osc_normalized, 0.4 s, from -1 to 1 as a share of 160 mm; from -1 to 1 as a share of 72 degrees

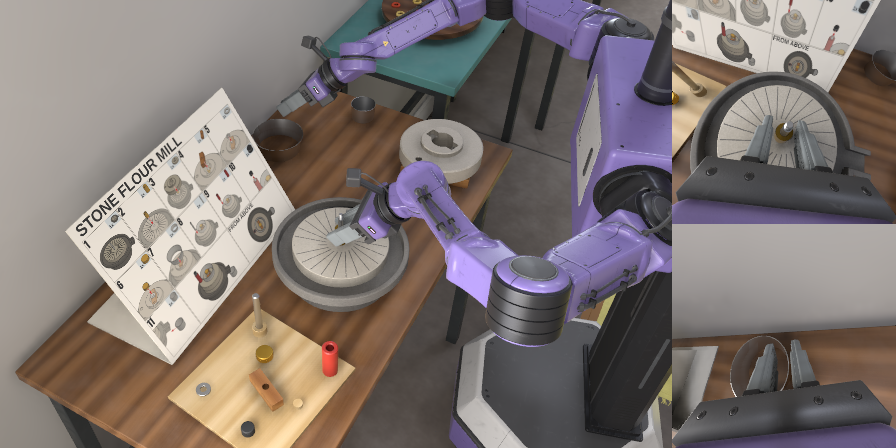R 742 -222 73, 76 12 -64, -5 -97 -24, 22. L 535 168 115, 68 -11 -72, -15 -99 1, 32. Camera 358 1040 1065, 14 -67 -72, -98 -21 0

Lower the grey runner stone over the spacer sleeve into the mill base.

[0.000, 0.000, 0.000, 0.000, 0.000, 0.000, 0.54, -0.009, -0.014, 0.209, 0.000, 0.000, -0.007, 0.32]
